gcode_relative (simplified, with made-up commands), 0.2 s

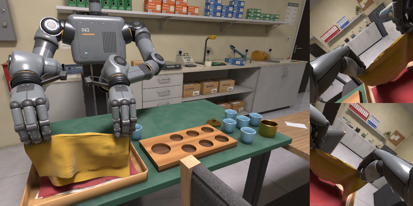R 724 -237 166, 35 7 -93, 93 4 35, 0, tips 17 41 122, 24 57 123, 6 57 124, -13 53 121. L 734 -63 144, 34 -7 -94, -94 6 -35, 0, tips 16 -40 125, 24 -53 126, 6 -53 125, -13 -48 121. Base. Camera 1167 -159 381, -86 39 -34, 42 91 1

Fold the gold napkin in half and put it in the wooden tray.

T1 G91 G1 X-0.8 Y0.1 Z1.0
T2 G91 G1 X-0.5 Y-0.1 Z0.4 A0.0 B0.0 C0.0 S0.3
